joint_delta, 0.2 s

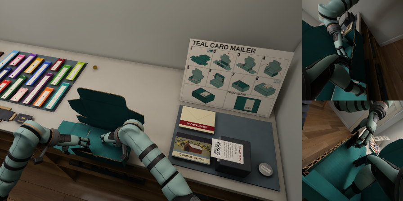R joints 53 36 -47 96 95 -75 -14, 480 -36 853, 9 2 -100, 6 100 2, 81, tips 13 -10 102, 18 90 104, 3 91 105. L joints 25 14 -14 123 78 -121 27, 412 89 880, 0 0 -100, -58 82 0, 66, tips 13 0 105, 18 -78 105, 3 -79 105. Torso joints 239. Base. Camera 181 -302 1617, 59 19 -79, 27 -96 -2

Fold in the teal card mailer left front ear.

R496495498492497504494492t503504501i500500500m500498501 L510533541471561516436501t500500500i499500500m500500500 B500500500
